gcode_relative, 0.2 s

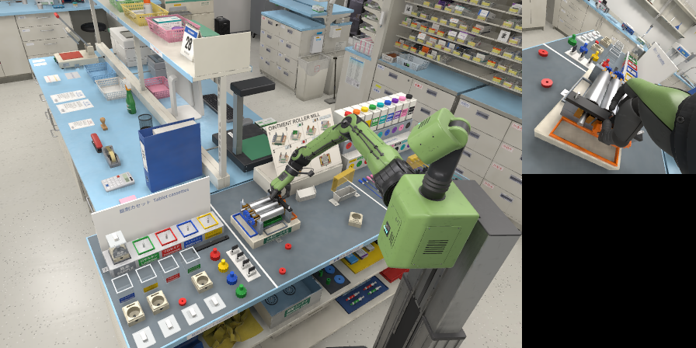R 365 -548 115, 3 2 -100, 89 46 4, 13, tips 19 28 107, 19 65 108, 6 45 63, -10 43 56. Base. Camera 595 757 1209, -9 -81 -58, -100 7 5

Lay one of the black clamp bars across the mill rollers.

M100 (index) 0.0 0.9 0.5
